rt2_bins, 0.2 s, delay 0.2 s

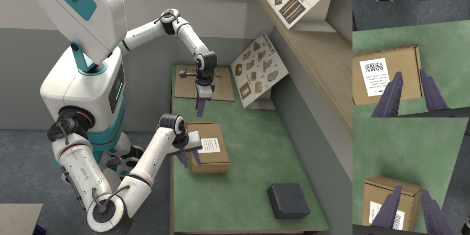R 455 -188 141, 35 5 -94, -93 -12 -35, 40. L 478 51 186, 2 -1 -100, -13 99 -1, 35. Base. Camera 372 -629 897, 1 66 -75, 100 6 6

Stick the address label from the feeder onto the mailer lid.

0 129 124 131 128 130 128 176 127 133 130 128 128 128 186 128 128 128
